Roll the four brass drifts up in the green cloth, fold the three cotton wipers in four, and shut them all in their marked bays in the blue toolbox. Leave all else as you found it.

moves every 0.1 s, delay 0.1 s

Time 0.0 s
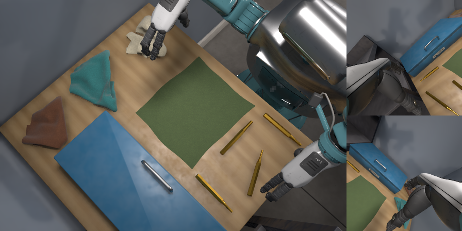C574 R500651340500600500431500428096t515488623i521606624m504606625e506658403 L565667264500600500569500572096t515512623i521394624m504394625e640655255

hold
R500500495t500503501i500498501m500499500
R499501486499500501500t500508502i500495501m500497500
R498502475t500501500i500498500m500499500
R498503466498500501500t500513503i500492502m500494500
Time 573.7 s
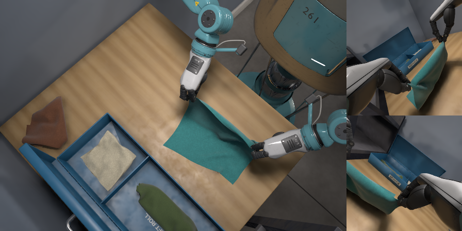C574 R518695321501597477442482421000t514539625i521550625m505547625e497652417 L561698285468595506585526546000t513461625i520450625m504451626e660653254

R506507508 L507507508500500499500e500502501
R505505506 L505505506
R503504504 L504503504500500499500
R501502502 L502502502
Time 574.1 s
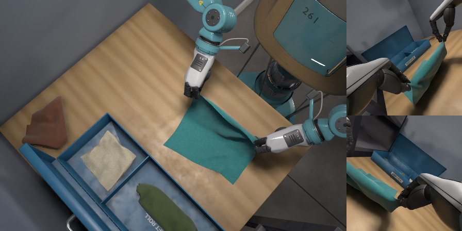C574 R520698324500597477442482421000t514539625i521550625m505547625e498654419 L564701288469595506585524546000t513461625i520450625m504451626e661654255

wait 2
L500500500
hold
R500499500
R501498501501500499500
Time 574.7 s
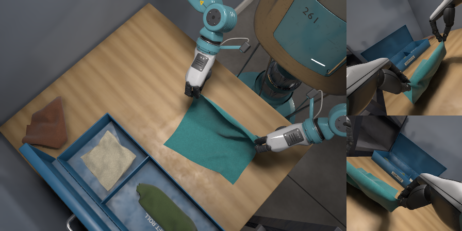C574 R520698324500597477442482421000t514539625i521550625m505547625e498654419 L564701288470595507586524546000t513461625i520450625m504451626e660654255

R502496501
R502493501502500499500
R502491501503499498500
R502491501
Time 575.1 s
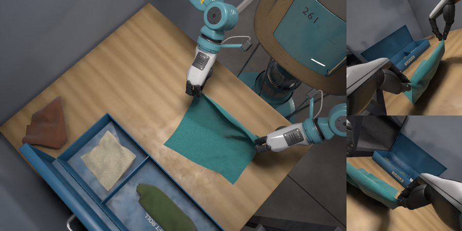C574 R521696324503598480442486420000t514539625i521550625m505547625e497652418 L564701288470595507586524546000t513461625i520450625m504451626e660654255

R503492501502500499500
R503492501502500498500
R503491500502500498500
R502491501503500498500
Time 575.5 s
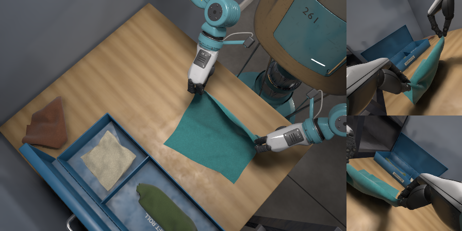C574 R523692325505598483441489420000t514540625i521550625m505547625e497651416 L564701288470595507586524546000t513461625i520450625m504451626e660654255

R503492501e496492495
R502493501502500499500e497494496
R502494501502500499500e498496497
R502495500
